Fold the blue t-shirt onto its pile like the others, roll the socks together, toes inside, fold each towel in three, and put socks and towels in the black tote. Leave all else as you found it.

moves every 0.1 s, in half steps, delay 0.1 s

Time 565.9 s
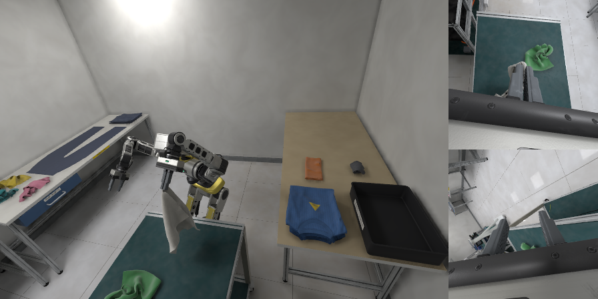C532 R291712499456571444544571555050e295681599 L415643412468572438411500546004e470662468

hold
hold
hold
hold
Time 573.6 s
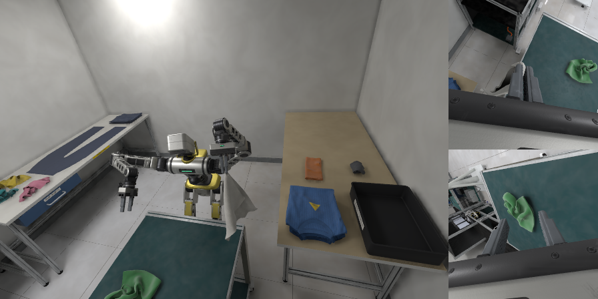C532 R333712450487571430513571569050e290681541 L483643430499572430400500501004e506662504

B500500548
B500500537
R498500501 L498498499 B500500524
B500500511
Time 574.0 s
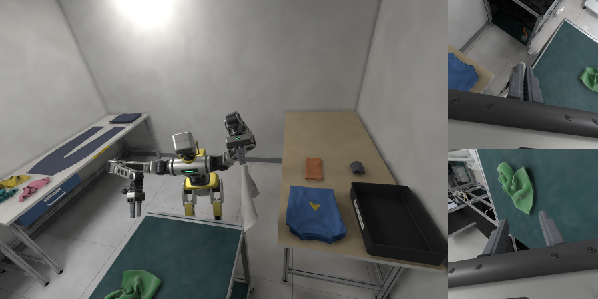C532 R350712440497571429503571571050e295681523 L501643442510572431401500486004e513662519

R496500501 L496500499
hold
hold
L502500499
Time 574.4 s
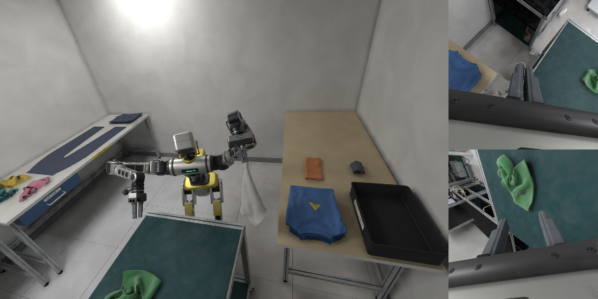C532 R352712439499571429501571571050e295681521 L503643444511572431401500484004e514662521

hold
hold
hold
hold
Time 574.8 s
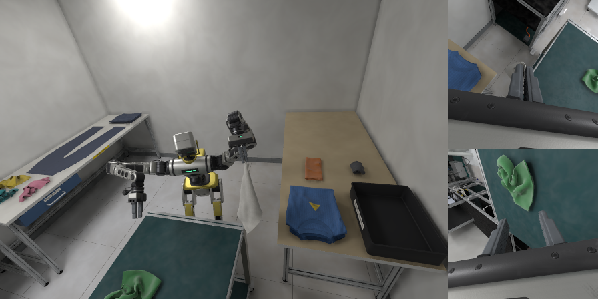C532 R352712439499571429501571571050e295681521 L503643444511572431401500484004e514662521

hold
hold
hold
hold
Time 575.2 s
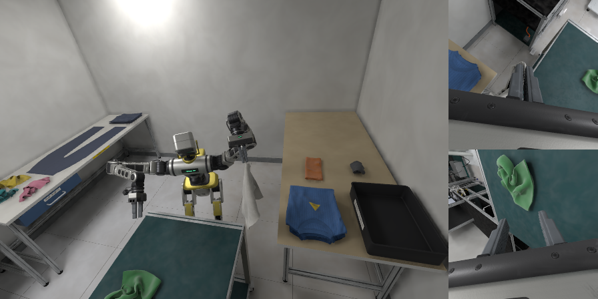C532 R352712439499571429501571571050e295681521 L503643444511572431401500484004e514662521

hold
hold
hold
hold
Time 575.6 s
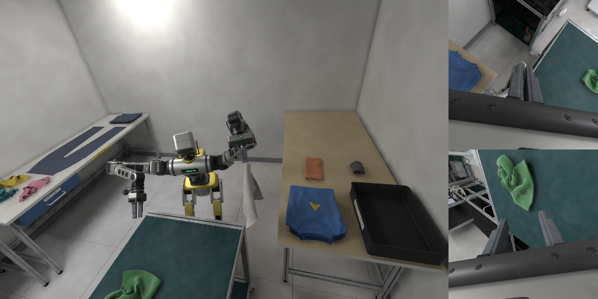C532 R352712439499571429501571571050e295681521 L503643444511572431401500484004e514662521

hold
hold
R480516483498490499480
R462532464494482500500
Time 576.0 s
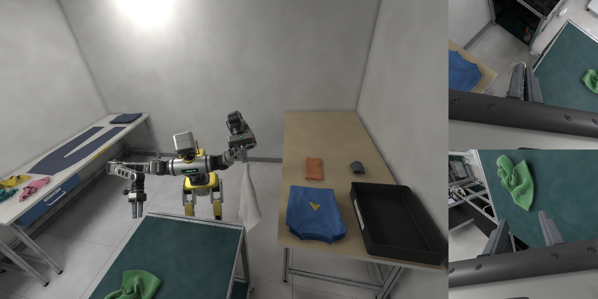C532 R352712439499571429501571571050e295681521 L503643444511572431401500484004e514662521

R451542456493480498500
R454540458493478498500
R454538460491478499500
R454538460491478499500
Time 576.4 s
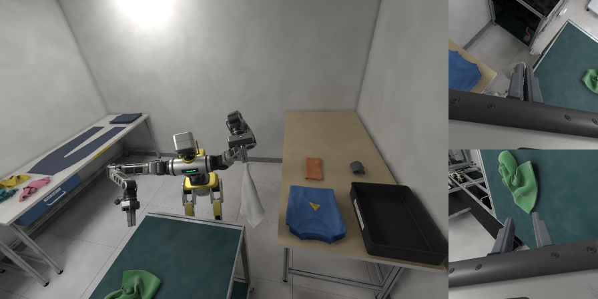C532 R343720430510567427492574567030e289691524 L503643444511572431401500484004e514662521

R454540458493478498500
R454540458494478500500
R454538460492478500500
R459538460491478499500
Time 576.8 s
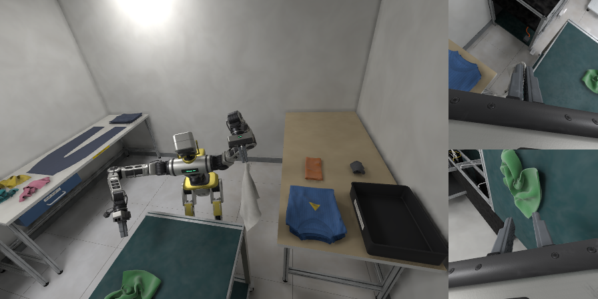C532 R333728421523563426482577561030e287699525 L503643444511572431401500484004e514662521

R472538469493482498500
R487538477495484497500
R497538482495484497500
R499538482496484499500
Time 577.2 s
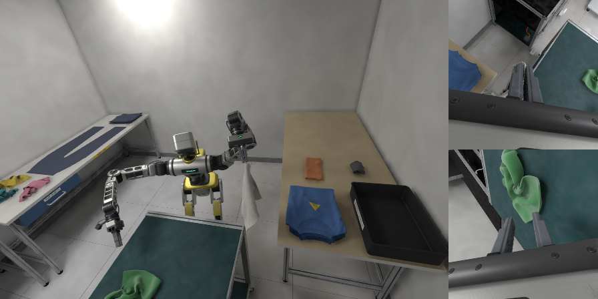C532 R327737414534559427476581554030e287703523 L503643444511572431401500484004e514662521

R499538482496484499500
R497540482495484497500
R495540485495484497500
R497540484496484499500
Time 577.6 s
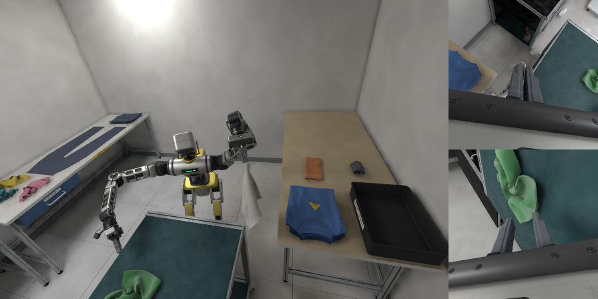C532 R326745410544556430471583548030e288708519 L503643444511572431401500484004e514662521

R499538482496484499500
R497536482495486497500
R497524490498490499500
hold
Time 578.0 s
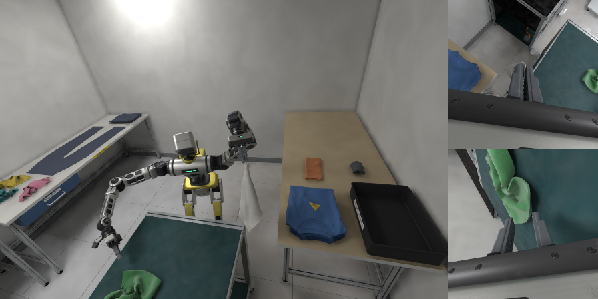C532 R326753406553553434467585542030e290714514 L503643444511572431401500484004e514662521

hold
hold
R500500500
hold
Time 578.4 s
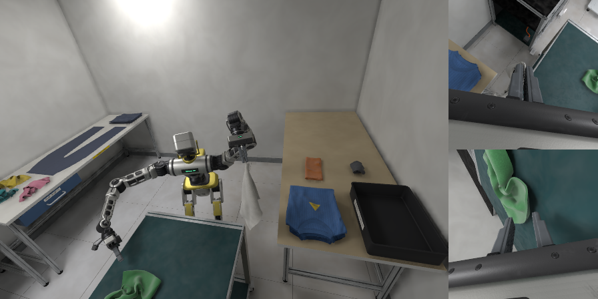C532 R326754406554553434466585541030e290715513 L503643444511572431401500484004e514662521

hold
hold
hold
hold
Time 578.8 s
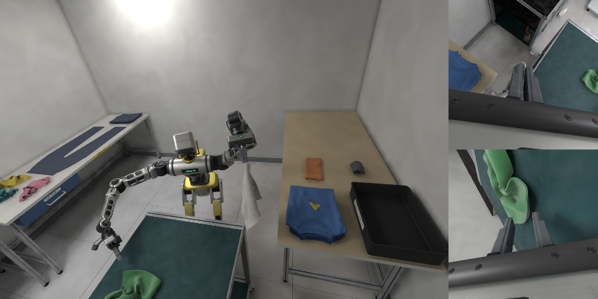C532 R326754406554553434466585541030e290715513 L503643444511572431401500484004e514662521

hold
hold
hold
hold
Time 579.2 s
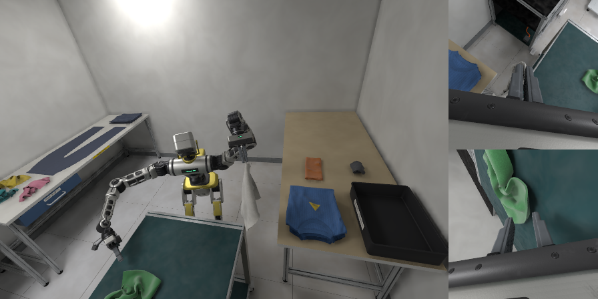C532 R326754406554553434466585541030e290715513 L503643444511572431401500484004e514662521

hold
hold
hold
hold
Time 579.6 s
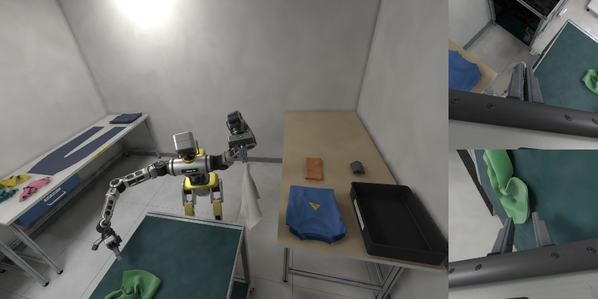C532 R326754406554553434466585541030e290715513 L503643444511572431401500484004e514662521

hold
hold
hold
hold
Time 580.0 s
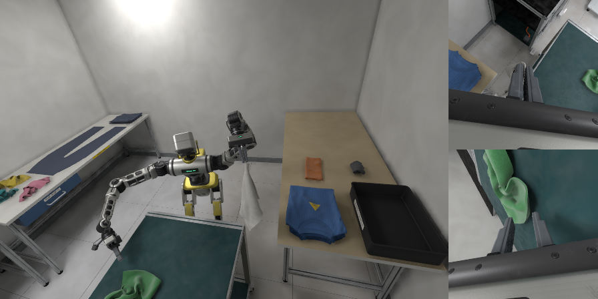C532 R326754406554553434466585541030e290715513 L503643444511572431401500484004e514662521

hold
hold
hold
hold
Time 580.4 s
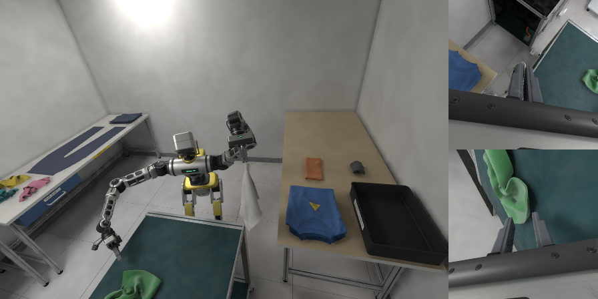C532 R326754406554553434466585541030e290715513 L503643444511572431401500484004e514662521

hold
hold
hold
hold
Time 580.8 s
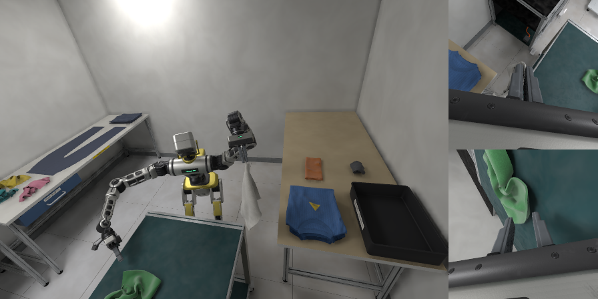C532 R326754406554553434466585541030e290715513 L503643444511572431401500484004e514662521

hold
hold
hold
hold
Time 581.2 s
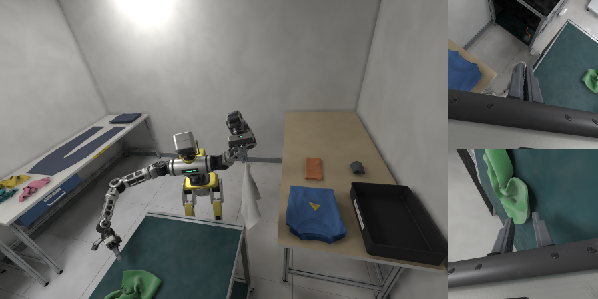C532 R326754406554553434466585541030e290715513 L503643444511572431401500484004e514662521

hold
hold
hold
hold
hold
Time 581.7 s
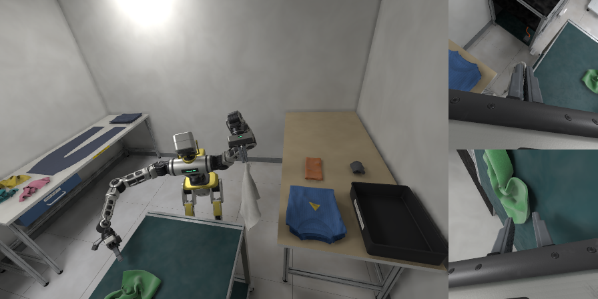C532 R326754406554553434466585541030e290715513 L503643444511572431401500484004e514662521

hold
hold
hold
hold
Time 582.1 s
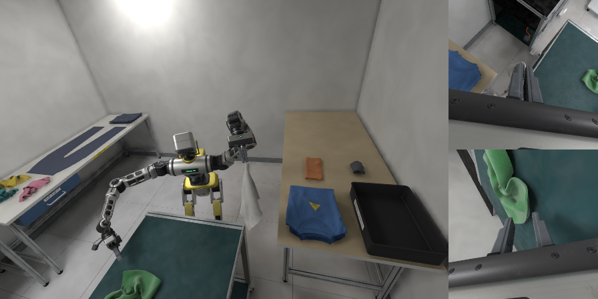C532 R326754406554553434466585541030e290715513 L503643444511572431401500484004e514662521

hold
R503510491e505498488
R508518479e514504477
R511520474e516506470
R509522476
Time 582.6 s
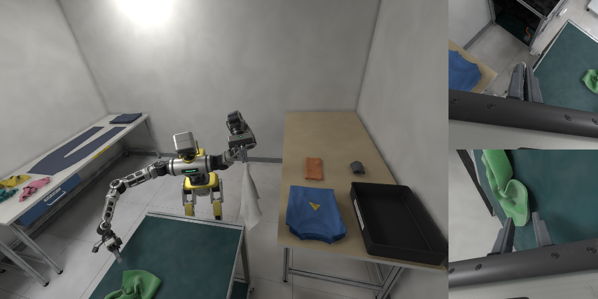C532 R327757403554553435466585541030e292715511 L503643444511572431401500484004e514662521

R509520476
R509520476
R511516480
R512510484
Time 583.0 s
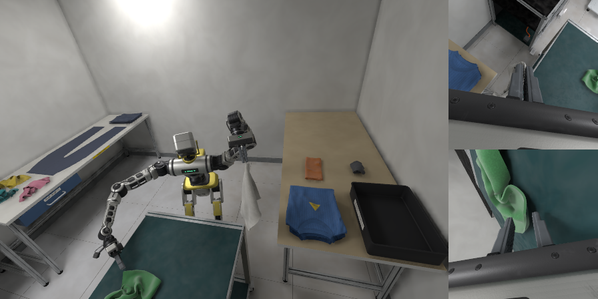C532 R329761398554553435466585541030e296717505 L503643444511572431401500484004e514662521

R510508486
R510508486
R510508486
R513508488
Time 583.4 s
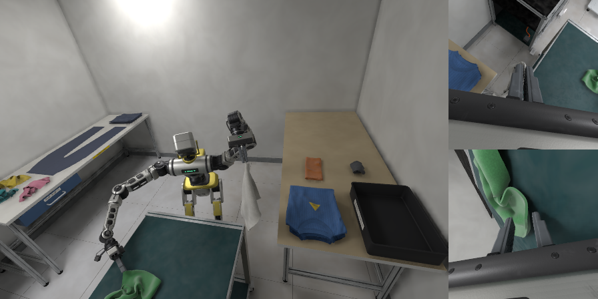C532 R331763395554553435466585541030e298719502 L503643444511572431401500484004e514662521

R510508486
R509508487
R506506492
hold
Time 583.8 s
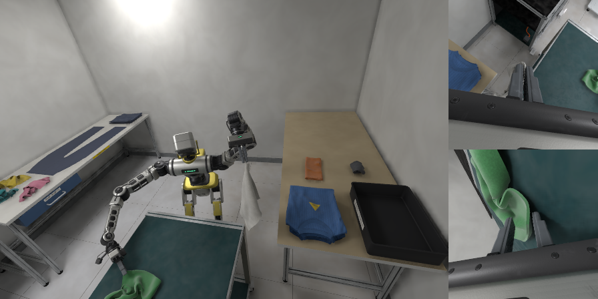C532 R334765392554553435466585541030e301720499 L503643444511572431401500484004e514662521

hold
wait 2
R500498500500500500491
hold
R500500500500500500491
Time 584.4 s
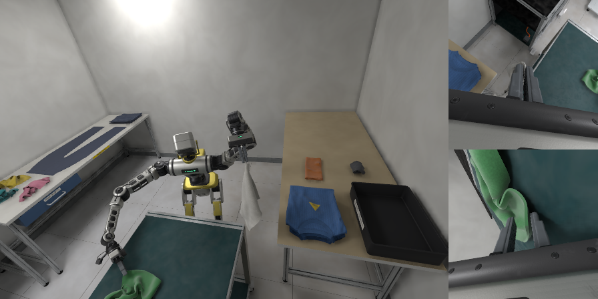C532 R334765392554553434466585541021e301720499 L503643444511572431401500484004e514662521

hold
R500500500500500500495
hold
R501500502500500500497
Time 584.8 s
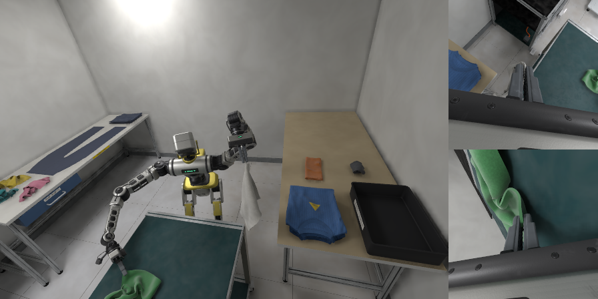C532 R334765392554553434466585541004e301720499 L503643444511572431401500484004e514662521

hold
R500500500
hold
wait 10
R500492500
